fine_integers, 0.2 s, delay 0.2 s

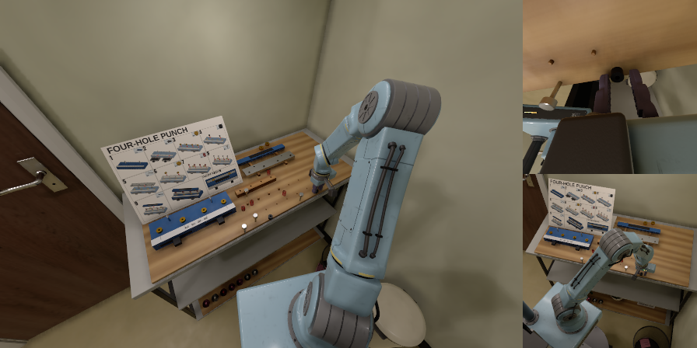R 475 -161 33, 0 0 -100, 33 -94 -1, 26. Head -12 45. Camera 20 168 642, 69 -14 -71, -20 -98 0
47510,-16056,3316,-30922,-5245,18,2554,-2035,7855

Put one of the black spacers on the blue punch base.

47508,-16058,2816,-30905,-5254,18,2554,-2023,7859
